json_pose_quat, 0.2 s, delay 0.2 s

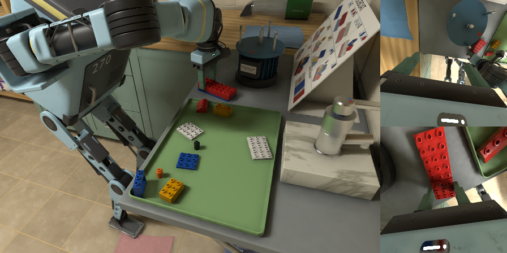R 432 83 29, 0 0 -100, -28 -96 0, 46. L 482 294 301, 0 0 -100, 0 -100 0, 110. Camera 717 -648 475, -34 69 -63, 91 41 -5
{"right": {"position": [0.432, 0.083, 0.029], "rotation": [0.002, 0.990, -0.141, -0.001], "gripper": 0.046}, "left": {"position": [0.482, 0.294, 0.301], "rotation": [0.000, -1.000, 0.000, -0.001], "gripper": 0.110}}

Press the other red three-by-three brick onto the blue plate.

{"right": {"position": [0.432, 0.083, 0.014], "rotation": [0.003, 0.990, -0.141, -0.002], "gripper": 0.036}, "left": {"position": [0.483, 0.294, 0.301]}}
